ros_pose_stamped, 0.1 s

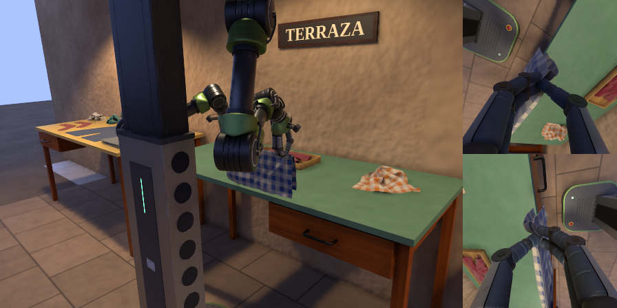R 336 -149 1014, 17 0 -98, -98 3 -17, 0, tips 0 -7 146, 12 4 147, -12 4 147. L 337 142 1017, 17 0 -99, 89 43 16, 0, tips 0 5 145, 12 -5 147, -12 -5 147. Base. Camera -663 -888 1355, 67 69 -26, 71 -71 -4
right_pose: {position: {x: 0.3364, y: -0.1492, z: 1.0136}, orientation: {x: -0.695, y: 0.714, z: -0.061, w: 0.063}}
right_gripper: {position: 0.0000}
right_thumb: {thumb_x: 0.0000, thumb_y: -0.0065, thumb_z: 0.1456}
right_index: {index_x: 0.0115, index_y: 0.0040, index_z: 0.1466}
right_middle: {middle_x: -0.0115, middle_y: 0.0044, middle_z: 0.1471}
left_pose: {position: {x: 0.3373, y: 0.1419, z: 1.0168}, orientation: {x: 0.532, y: 0.842, z: 0.046, w: 0.073}}
left_gripper: {position: 0.0000}
left_thumb: {thumb_x: 0.0000, thumb_y: 0.0046, thumb_z: 0.1451}
left_index: {index_x: 0.0115, index_y: -0.0053, index_z: 0.1468}
left_middle: {middle_x: -0.0115, middle_y: -0.0047, middle_z: 0.1468}
base: {forward: 0.0000, left: 0.0000, turn_left: 0.000}

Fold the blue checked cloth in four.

right_pose: {position: {x: 0.3368, y: -0.1486, z: 1.0136}, orientation: {x: -0.695, y: 0.714, z: -0.061, w: 0.062}}
right_gripper: {position: 0.0005}
right_thumb: {thumb_x: 0.0000, thumb_y: 0.0141, thumb_z: 0.1343}
right_index: {index_x: 0.0115, index_y: -0.0100, index_z: 0.1393}
right_middle: {middle_x: -0.0115, middle_y: -0.0114, middle_z: 0.1391}
left_pose: {position: {x: 0.3376, y: 0.1431, z: 1.0166}, orientation: {x: 0.531, y: 0.843, z: 0.046, w: 0.073}}
left_thumb: {thumb_x: 0.0000, thumb_y: -0.0144, thumb_z: 0.1346}
left_index: {index_x: 0.0115, index_y: 0.0104, index_z: 0.1392}
left_middle: {middle_x: -0.0115, middle_y: 0.0102, middle_z: 0.1394}
base: {forward: -0.0001, left: -0.0033, turn_left: 0.008}
